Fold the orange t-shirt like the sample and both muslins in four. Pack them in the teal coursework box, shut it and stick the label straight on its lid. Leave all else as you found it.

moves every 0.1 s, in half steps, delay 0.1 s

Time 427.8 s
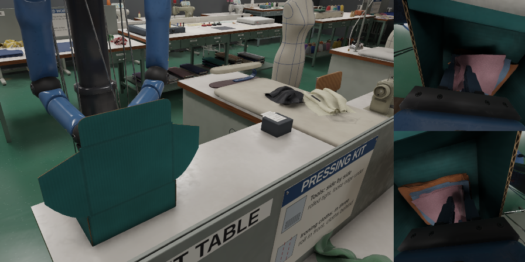C528 R426669455512599507441502580026e366595509 L442669469489599492560500420026e462596551

R491496509502498502500 L499494506
R491494509504498503500 L499492506502500502500
R493486509507500505500 L497486506504502503500
R493476509507500505500 L495480505506502503500
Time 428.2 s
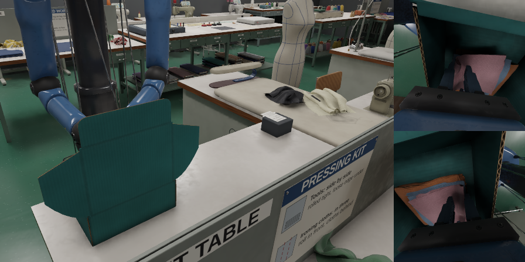C528 R425668457510599510440499580026e366594510 L441667470488599493560502420026e463596552

R495466507504498503500 L497470504506500503500
R497462504504498503500 L498464502504500503500
R498474502 L498476502
hold
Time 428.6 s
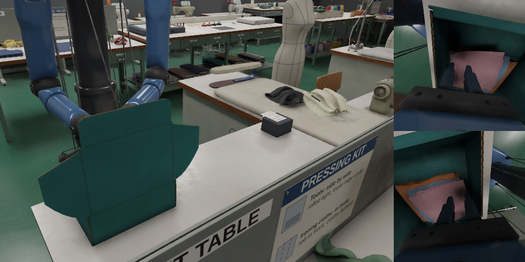C528 R423661459507599513440493579026e366594510 L441661471485599497559507420026e463596552

hold
hold
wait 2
R502474498498500498500 L504476500498500498500
R503450494496502497500 L508450497496500497500
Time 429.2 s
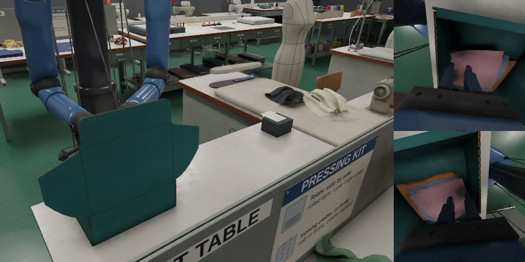C528 R423660459507599514440493579026e366594510 L440660471485599497559507420026e463596552

R505442491495502495500 L510442497496500497500
R505442491493500495500 L510442497494498497500
R506442485491500493500 L524440497491498493500
R509440477489502491500 L538438497489498489500
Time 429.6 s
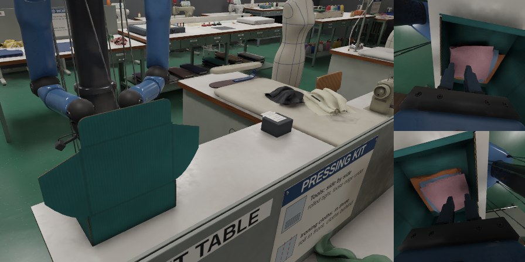C528 R424648457510599510440498580026e365594511 L442649471487599493560502420026e463596553

R511438474487504490500 L544438498487498490500
R513440474487504490500 L548442500485498490500
R513450474492504487500 L560452511483496496500
R513462474498504482500 L573462521482496502500
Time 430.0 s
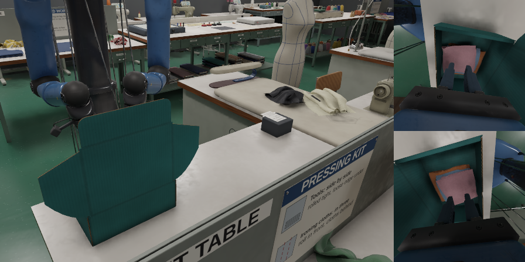C528 R427635452518598500442510581026e365594511 L452635470495598483561489421026e464596558

R513466476499504480500 L580466526483496506500
R513466478501504480500 L582468526483496506503
R513466478501504480500 L582468526481496506500
R513466476501504480503 L580466524481496506500
